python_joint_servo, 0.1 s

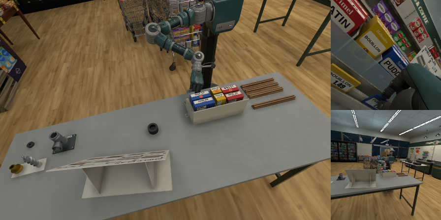R joints 84 76 -110 126 5 -67 86, 520 -325 883, 36 -30 -88, 90 -12 41, 0, tips 15 38 124, 17 51 126, 6 45 63, -10 43 56, -22 42 51. Torso joints 650. Base. Camera 1160 -575 1603, -63 5 -78, 21 97 -11
arm.servo_j([1.465, 1.333, -1.926, 2.201, 0.082, -1.175, 1.507])
arm.gripper.move(0.000)
arm.move_thumb(0.015, 0.038, 0.124)
arm.move_index(0.017, 0.051, 0.126)
arm.move_middle(0.006, 0.045, 0.063)
arm.move_ring(-0.010, 0.043, 0.056)
arm.move_little(-0.022, 0.042, 0.051)
torso.move(0.650)
base.move(0.000, 0.000, 0.000)

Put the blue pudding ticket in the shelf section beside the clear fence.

arm.servo_j([1.455, 1.324, -1.928, 2.189, 0.069, -1.171, 1.519])
arm.move_thumb(0.018, 0.050, 0.120)
arm.move_index(0.018, 0.043, 0.122)
arm.move_little(-0.021, 0.042, 0.051)
